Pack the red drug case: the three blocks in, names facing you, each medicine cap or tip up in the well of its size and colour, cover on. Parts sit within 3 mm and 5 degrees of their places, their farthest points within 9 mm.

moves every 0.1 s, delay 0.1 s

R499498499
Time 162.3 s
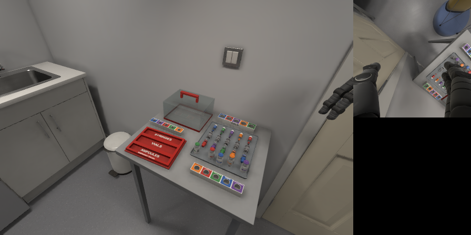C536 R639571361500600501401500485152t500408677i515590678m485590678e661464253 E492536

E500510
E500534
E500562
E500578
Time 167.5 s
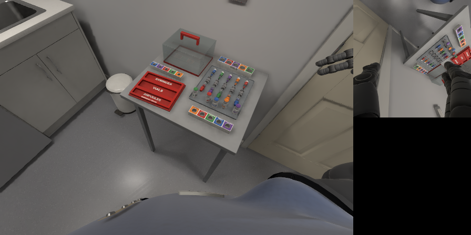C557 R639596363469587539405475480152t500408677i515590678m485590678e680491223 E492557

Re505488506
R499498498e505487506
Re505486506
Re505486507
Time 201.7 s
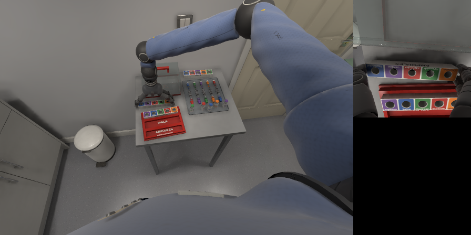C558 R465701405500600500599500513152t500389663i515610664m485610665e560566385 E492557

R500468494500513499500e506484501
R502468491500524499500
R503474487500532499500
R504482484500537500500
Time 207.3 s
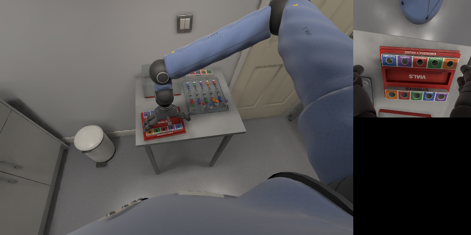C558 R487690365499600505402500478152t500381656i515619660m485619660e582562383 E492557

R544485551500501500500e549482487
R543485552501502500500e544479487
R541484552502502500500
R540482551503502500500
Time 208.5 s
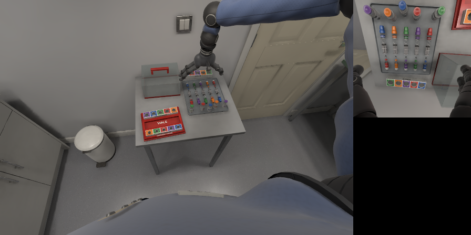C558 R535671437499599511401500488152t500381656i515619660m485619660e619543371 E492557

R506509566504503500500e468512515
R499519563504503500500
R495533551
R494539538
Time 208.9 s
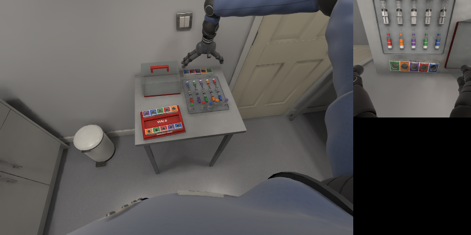C558 R538674464498599514400500492152t500381656i515619660m485619660e608545376 E492557

R495539518502501499500
R497530505e483522504
R498518498
R497509497
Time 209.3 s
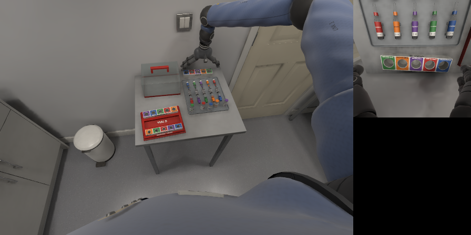C558 R537691471499599514400500493152t500381656i515619660m485619660e597557379 E492557

R498505497
hold
hold
hold
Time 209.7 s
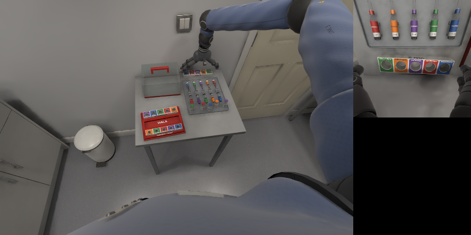C558 R537693472499599515400500493152t500381656i515619660m485619660e596559379 E492557

hold
hold
hold
R499497498
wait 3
R494504499503499501500
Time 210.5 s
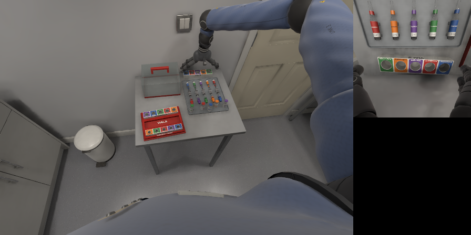C558 R537693471499599515400500493152t500381656i515619660m485619660e596559379 E492557

R490509499506499501500
R493512498
R497511499
R499512499
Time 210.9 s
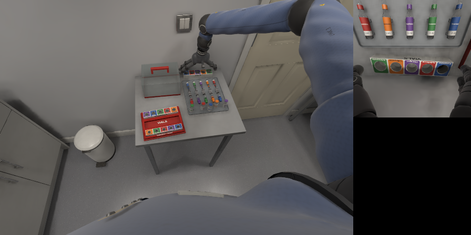C558 R534696472498598520400500492152t500381656i515619660m485619660e597561379 E492557

R499511499
R499506498
hold
hold
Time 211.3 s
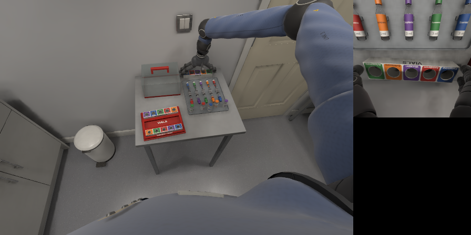C558 R534701472498598520400500492152t500381656i515619660m485619660e596564379 E492557

Rt500504504i500495503m500495503
Rt500505505i500494503m500494503
hold
Rt500505505i500495503m500495503
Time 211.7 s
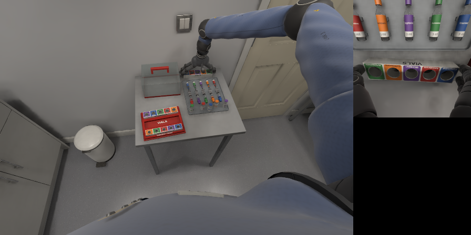C558 R534701472498598520400500492152t500384659i515615662m485615662e596564379 E492557

Rt500505504i500495503m500495503
Rt500501500i500495503m500495503
Ri500501499
Rt500507505i500499501m500497502
Rt500512508i500496503m500495503
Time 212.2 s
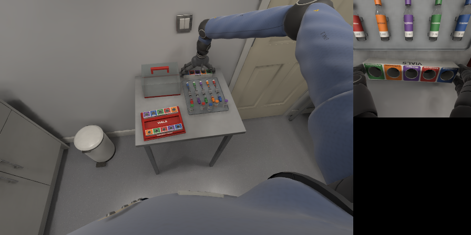C558 R534701472498598520400500492152t500386661i515612664m485610665e596564379 E492557

Rt500514509i500492505m500492505
R499499499t500512507
hold
hold
R499496499
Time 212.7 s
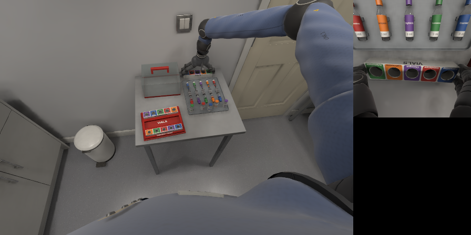C558 R534701472499598520400500492152t500389664i515611664m485610665e596564379 E492557

R499490496
R501477486e513486497
R504464474e526478493
R506455459500499500500e537473488
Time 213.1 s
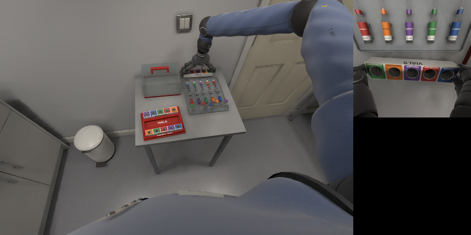C558 R534697469498598521400500492152t500390664i515611664m485610665e599561378 E492557

R506452448500498500500
R503451442t500510506i500491505
R496455441499498500500e530474485
R484463440498497500500e518477490
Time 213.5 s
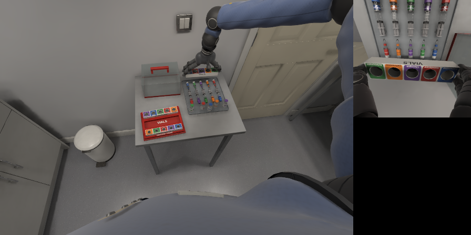C558 R536676447498597522400500490152t500389664i515611664m485610665e617549371 E492557

R472472439498497500500e506484496
R461486440498497500500
R455498442499497499500
R452507444499497499500e472508515
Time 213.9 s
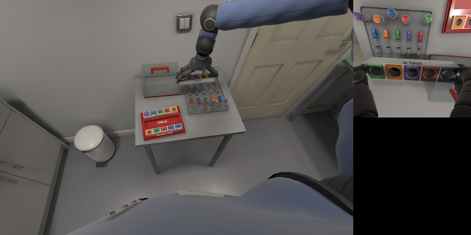C558 R524667422496598521401500486152t500389664i515611664m485610666e622541369 E492557

R450512445499497500500e466510517
R450516446499497500500e462512517
R452518447499497500500
R452519448
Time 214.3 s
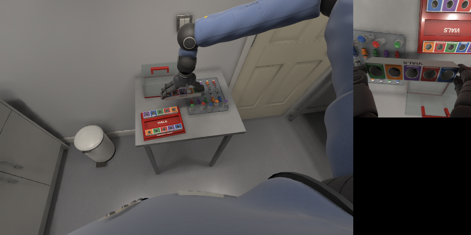C558 R504673399496598521402500482152t500389664i515611664m485610666e607544376 E492557

R452520449499498500500
R454523452499498500500e450523513
R459523458500498500500e453522510
R471524469e466524505
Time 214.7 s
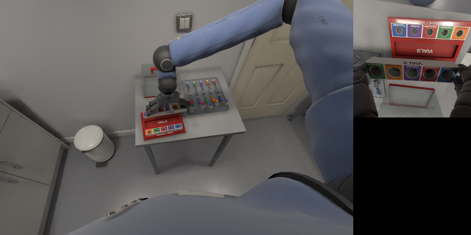C558 R485683379496598520402500479152t500389664i515611664m485610666e586554383 E492557

R483523482e482521502
R493516492
R498508497
R500504498i500490505m500492504
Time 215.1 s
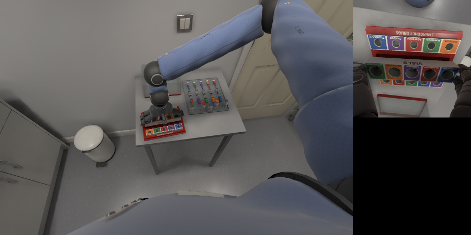C558 R478692372496598520402500479152t500389664i515611664m485610666e575561384 E492557

R499503499
R499502499
R499501499
hold
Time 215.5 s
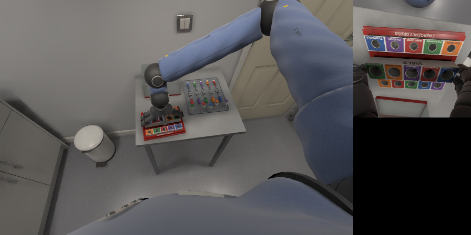C558 R478694372496598520402500478152t500389664i515610664m485609665e575563384 E492557

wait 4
R499499499
hold
R499499499
hold
hold
hold
R498499499501500500500
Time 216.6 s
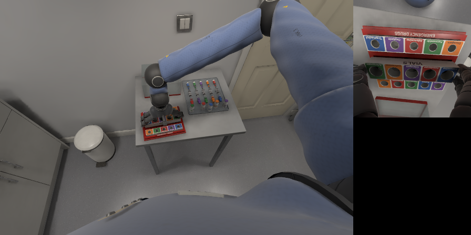C558 R478694372495598520402500478152t500389664i515610664m485609665e575564384 E492557

R498501498502500500500
R499502498
R499503499
R499503499
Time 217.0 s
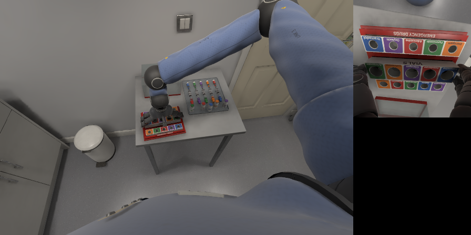C558 R478695372495597522402500478152t500389664i515610664m485609665e574564384 E492557

R499504499t500510506i500490506
R500504499
R499498499
R499498500
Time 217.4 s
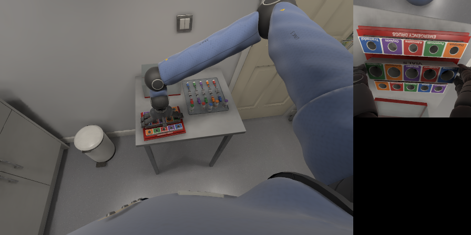C557 R478697372495597522402500478152t500389664i515610664m485610665e574566384 E492557

hold
hold
hold
hold
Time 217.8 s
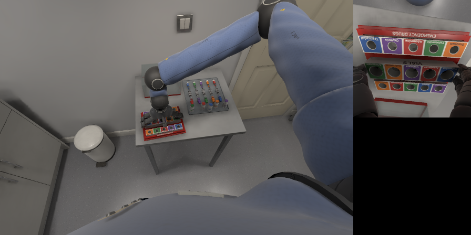C558 R478696372495597522402500478152t500389664i515610665m485609665e574566384 E492557

R499498499
R499496499
R499494499
R500493499
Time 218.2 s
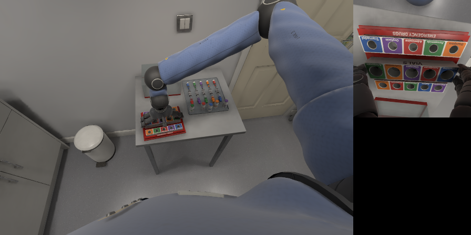C558 R478696372495597522402500478152t500389664i515610665m485609665e574565384 E492557

R500494499
hold
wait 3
R499498498
R499499498501500501500
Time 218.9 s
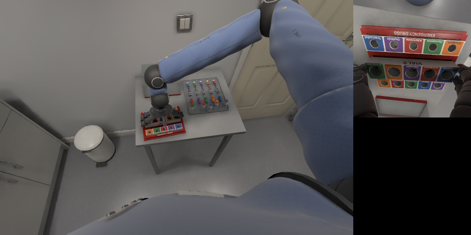C558 R478694372495597522402500478152t500389664i515610665m485609665e575564384 E492557

R499501498
R500502499
R499502499
R499502499
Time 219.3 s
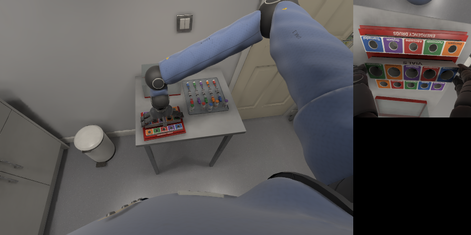C558 R478695372494597523402499478152t500389664i515610665m485609665e575565384 E492557

R499502498
R499502498
hold
hold
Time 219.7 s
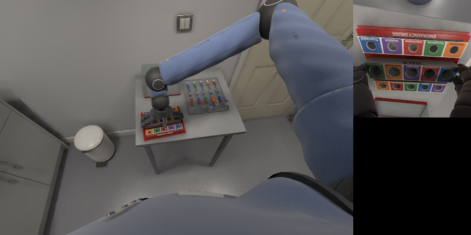C558 R478696372495597523402500478152t500389664i515610665m485609665e575566384 E492557

hold
R500499499
R500501499t500507504i500492505m500495503
R499501499t500502502i500497502m500498501
R499501499t500499499i500501499m500501499
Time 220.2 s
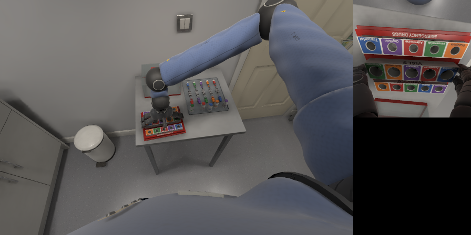C558 R478697372494597523402499478152t500389664i515610665m485609665e575567384 E492557

Rt500498498i500502498m500502498
Rt500497497i500504498m500504498
R499498499t500496496i500505497m500506497
R499497499t500494494i500506497m500507496
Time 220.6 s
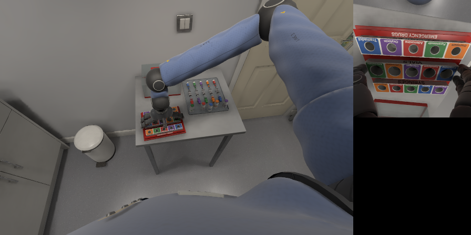C558 R478698372494597523402499478152t500386662i515613663m485611664e575567384 E492557

R499492499t500496496
R499486499
R499475499e504481502
R500468498
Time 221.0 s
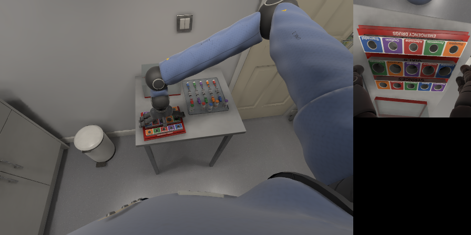C558 R478695372494597523402499478152t500381657i515619660m485617661e576566384 E492557

R499472499
R499484499
R499493500
hold
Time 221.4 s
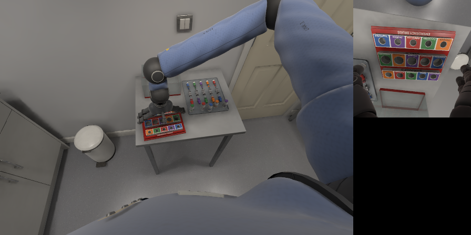C557 R478685372494597523402499478152t500381657i515619660m485617661e576558385 E492557

hold
hold
hold
Rt500504503i500496503m500498502
Rt500512511i500487510m500489509
